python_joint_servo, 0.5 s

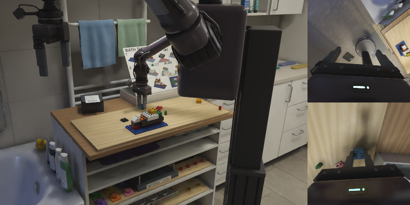R joints 72 74 -106 73 -57 4 35, 407 -542 33, -1 0 -100, 83 -56 -1, 30. L joints 150 32 -135 103 -75 45 147, 470 208 424, 0 0 -100, 0 -100 0, 110. Torso joints 847. Base. Camera 29 937 618, 19 -92 -35, -98 -21 1
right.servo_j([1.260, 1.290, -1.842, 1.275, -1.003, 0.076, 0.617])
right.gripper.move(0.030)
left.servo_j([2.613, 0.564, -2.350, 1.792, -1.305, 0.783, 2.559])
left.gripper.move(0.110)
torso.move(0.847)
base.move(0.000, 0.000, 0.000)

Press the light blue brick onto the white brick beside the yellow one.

right.servo_j([1.351, 1.428, -1.760, 1.558, -1.164, -0.029, 0.758])
right.gripper.move(0.001)
left.servo_j([2.614, 0.565, -2.350, 1.793, -1.305, 0.783, 2.559])
